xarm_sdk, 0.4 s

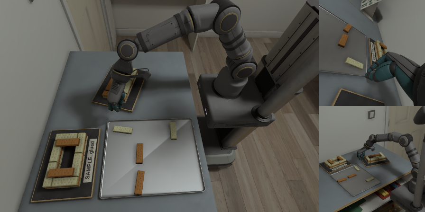R 567 174 84, 1 2 -100, 54 84 2, 0, tips 13 32 105, 14 46 106, 5 36 62. Base. Camera 472 525 631, -9 -54 -83, -100 7 6
arm.set_servo_cartesian([566.8, 173.9, 84.2, 178.8, -0.1, 147.3])
arm.set_gripper_position(0)
arm.move_thumb(12.7, 31.8, 104.6)
arm.move_index(13.9, 46.2, 105.6)
arm.move_middle(4.9, 36.4, 62.4)
base.move(0.0, 0.0, 0.0)

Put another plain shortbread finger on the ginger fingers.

arm.set_servo_cartesian([563.6, 190.6, 91.9, 178.9, 0.0, 154.3])
arm.set_gripper_position(197)
arm.move_thumb(12.7, 17.8, 104.6)
arm.move_index(12.9, 61.3, 105.6)
arm.move_middle(4.7, 36.7, 62.4)
